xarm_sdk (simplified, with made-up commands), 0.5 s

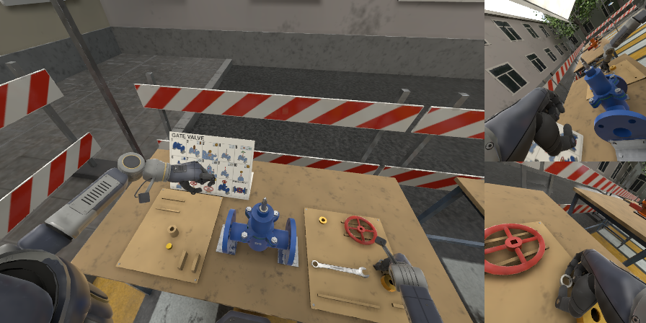R 434 -482 726, 21 12 -97, 50 -87 0, 11, tips 17 28 107, 18 64 108, 6 44 71, -10 40 63, -21 40 56. L 479 201 998, 17 -42 -89, -33 83 -45, 13, tips 18 -27 107, 17 -67 107, 6 -43 74, -10 -40 66, -22 -39 59. Base. Camera 113 14 1515, 70 12 -70, 17 -99 0
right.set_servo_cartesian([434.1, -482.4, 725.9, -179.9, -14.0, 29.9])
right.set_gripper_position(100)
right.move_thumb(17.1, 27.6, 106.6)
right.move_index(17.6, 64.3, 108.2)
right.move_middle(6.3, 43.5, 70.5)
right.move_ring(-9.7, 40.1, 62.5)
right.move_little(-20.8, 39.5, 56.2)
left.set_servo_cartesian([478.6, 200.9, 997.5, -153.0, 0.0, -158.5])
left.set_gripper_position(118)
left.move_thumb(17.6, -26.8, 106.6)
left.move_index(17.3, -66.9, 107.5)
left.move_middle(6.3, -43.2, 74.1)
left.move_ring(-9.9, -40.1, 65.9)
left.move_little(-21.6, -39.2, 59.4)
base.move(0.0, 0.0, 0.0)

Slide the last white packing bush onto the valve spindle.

right.set_servo_cartesian([434.5, -482.7, 741.9, -179.9, -14.0, 29.9])
right.set_gripper_position(0)
right.move_thumb(17.3, 31.6, 105.5)
right.move_index(18.5, 58.8, 106.2)
right.move_middle(6.3, 43.5, 66.5)
right.move_ring(-9.6, 40.1, 58.6)
right.move_little(-20.9, 39.8, 53.5)
left.set_servo_cartesian([478.5, 200.7, 997.6, -153.0, 0.0, -158.5])
left.set_gripper_position(119)
left.move_thumb(17.6, -26.6, 106.7)
left.move_index(17.1, -66.7, 107.3)
left.move_middle(6.2, -43.3, 74.3)
left.move_ring(-9.9, -40.2, 65.5)
left.move_little(-21.5, -38.7, 59.0)
base.move(0.1, 0.1, 0.0)
